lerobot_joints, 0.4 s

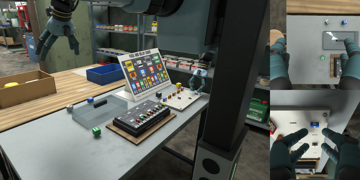R joints 41 95 -108 97 -49 30 -38, 190 -444 57, 0 38 -93, -100 0 0, 27, tips 18 -21 131, 19 22 131, -19 22 131, -19 -21 131. L joints 113 86 -110 136 -108 74 -37, 436 293 368, 45 0 -89, 0 -100 0, 112, tips 19 66 131, 19 -66 131, -19 -66 131, -19 66 131. Torso joints 860. Base. Camera -220 600 491, 62 -69 -38, -74 -67 0
{"right_j1.pos": 41.4, "right_j2.pos": 94.9, "right_j3.pos": -107.6, "right_j4.pos": 97.0, "right_j5.pos": -48.7, "right_j6.pos": 30.4, "right_j7.pos": -37.7, "right_grip.pos": 24, "right_thumb_x.pos": 18.2, "right_thumb_y.pos": -21.2, "right_thumb_z.pos": 130.9, "right_index_x.pos": 18.6, "right_index_y.pos": 21.5, "right_index_z.pos": 131.0, "right_middle_x.pos": -18.6, "right_middle_y.pos": 21.5, "right_middle_z.pos": 131.1, "right_ring_x.pos": -18.6, "right_ring_y.pos": -21.0, "right_ring_z.pos": 131.0, "left_j1.pos": 112.8, "left_j2.pos": 86.0, "left_j3.pos": -109.6, "left_j4.pos": 135.9, "left_j5.pos": -107.8, "left_j6.pos": 73.9, "left_j7.pos": -37.5, "left_grip.pos": 100, "left_thumb_x.pos": 18.6, "left_thumb_y.pos": 66.1, "left_thumb_z.pos": 131.0, "left_index_x.pos": 18.6, "left_index_y.pos": -66.1, "left_index_z.pos": 131.0, "left_middle_x.pos": -18.6, "left_middle_y.pos": -66.1, "left_middle_z.pos": 131.0, "left_ring_x.pos": -18.6, "left_ring_y.pos": 66.1, "left_ring_z.pos": 131.0, "t1.pos": 860.4, "forward.pos": 0.0, "left.pos": 0.0, "turn_left.pos": 0.0}

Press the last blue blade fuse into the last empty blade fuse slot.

{"right_j1.pos": 40.6, "right_j2.pos": 91.6, "right_j3.pos": -108.7, "right_j4.pos": 93.8, "right_j5.pos": -45.6, "right_j6.pos": 29.0, "right_j7.pos": -40.3, "right_grip.pos": 24, "right_thumb_x.pos": 18.2, "right_thumb_y.pos": -20.7, "right_thumb_z.pos": 131.0, "right_index_x.pos": 18.6, "right_index_y.pos": 21.6, "right_index_z.pos": 130.9, "right_middle_x.pos": -18.6, "right_middle_y.pos": 21.8, "right_middle_z.pos": 131.0, "right_ring_x.pos": -18.6, "right_ring_y.pos": -20.9, "right_ring_z.pos": 131.0, "left_j1.pos": 112.7, "left_j2.pos": 85.9, "left_j3.pos": -109.6, "left_j4.pos": 135.9, "left_j5.pos": -107.8, "left_j6.pos": 73.8, "left_j7.pos": -37.5, "left_grip.pos": 100, "left_thumb_x.pos": 18.6, "left_thumb_y.pos": 66.1, "left_thumb_z.pos": 131.0, "left_index_x.pos": 18.6, "left_index_y.pos": -66.1, "left_index_z.pos": 131.1, "left_middle_x.pos": -18.6, "left_middle_y.pos": -66.1, "left_middle_z.pos": 131.0, "left_ring_x.pos": -18.6, "left_ring_y.pos": 66.1, "left_ring_z.pos": 131.0, "t1.pos": 860.4, "forward.pos": -0.1, "left.pos": -0.1, "turn_left.pos": 0.0}
